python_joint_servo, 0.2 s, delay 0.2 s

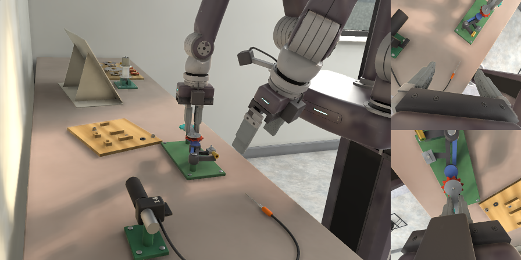R joints -2 12 47 104 0 17 -79, 363 -180 75, 1 0 -100, 99 -17 1, 15. L joints 8 -1 39 115 48 36 67, 351 132 171, 8 -42 -90, -90 -43 13, 94. Torso joints 753. Base. Camera 718 709 419, -36 -87 -34, -93 35 7
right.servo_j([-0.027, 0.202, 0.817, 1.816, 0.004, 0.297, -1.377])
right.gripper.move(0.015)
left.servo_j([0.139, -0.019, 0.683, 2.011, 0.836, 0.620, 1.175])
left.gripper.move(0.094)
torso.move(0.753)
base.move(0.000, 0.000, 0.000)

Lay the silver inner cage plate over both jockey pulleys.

right.servo_j([-0.026, 0.206, 0.817, 1.813, 0.007, 0.295, -1.381])
right.gripper.move(0.000)
left.servo_j([0.139, -0.018, 0.682, 2.011, 0.836, 0.620, 1.176])
